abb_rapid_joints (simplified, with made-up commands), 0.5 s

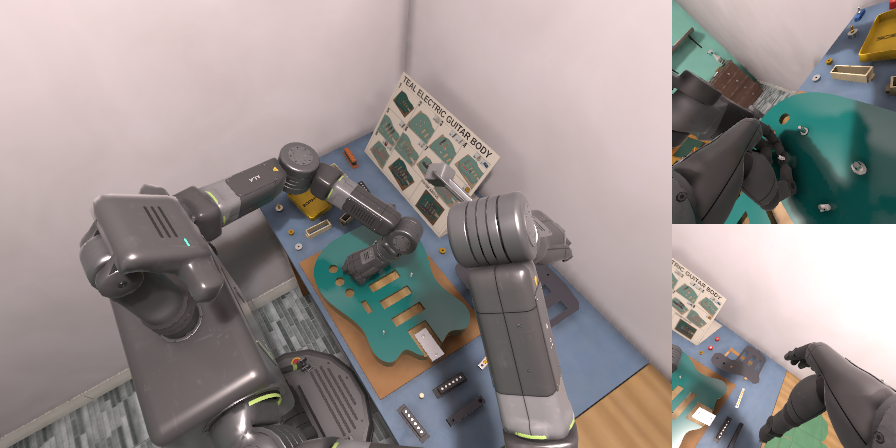R joints 106 39 -57 102 77 -111 55, 446 -183 1339, 0 0 -100, 100 0 0, 96, tips 15 -12 123, 21 106 124, 4 106 125, -13 107 122, -28 104 102. L joints 72 19 -99 78 100 -102 -141, 363 114 870, -2 0 -100, 92 -40 -2, 7, tips 17 -31 106, 18 -62 108, 6 -45 63, -10 -43 56, -22 -42 51. Torso joints 379. Base. Camera 126 -319 1890, 21 50 -84, 86 -51 -9
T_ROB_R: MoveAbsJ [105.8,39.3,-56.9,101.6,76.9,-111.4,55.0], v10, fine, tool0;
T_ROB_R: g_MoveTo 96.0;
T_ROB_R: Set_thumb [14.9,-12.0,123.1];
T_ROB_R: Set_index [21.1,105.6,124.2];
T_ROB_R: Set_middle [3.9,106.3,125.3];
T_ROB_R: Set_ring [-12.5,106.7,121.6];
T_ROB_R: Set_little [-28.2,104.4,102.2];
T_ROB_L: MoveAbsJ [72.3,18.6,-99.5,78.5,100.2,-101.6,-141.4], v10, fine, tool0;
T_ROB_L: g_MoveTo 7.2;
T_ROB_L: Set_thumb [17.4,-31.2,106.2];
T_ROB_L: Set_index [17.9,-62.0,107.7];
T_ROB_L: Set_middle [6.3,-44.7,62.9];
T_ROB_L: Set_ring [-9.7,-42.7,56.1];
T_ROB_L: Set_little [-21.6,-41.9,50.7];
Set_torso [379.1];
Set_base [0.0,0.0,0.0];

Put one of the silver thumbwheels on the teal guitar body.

T_ROB_R: MoveAbsJ [105.9,39.4,-56.9,101.6,76.9,-111.4,55.1], v10, fine, tool0;
T_ROB_L: MoveAbsJ [71.8,19.4,-98.3,78.1,101.4,-100.8,-138.2], v10, fine, tool0;
T_ROB_L: g_MoveTo 12.5;
T_ROB_L: Set_thumb [17.3,-27.3,107.2];
T_ROB_L: Set_index [17.6,-65.4,108.0];
T_ROB_L: Set_middle [6.3,-44.7,62.8];
T_ROB_L: Set_ring [-9.9,-42.6,56.0];
T_ROB_L: Set_little [-21.3,-41.9,50.6];
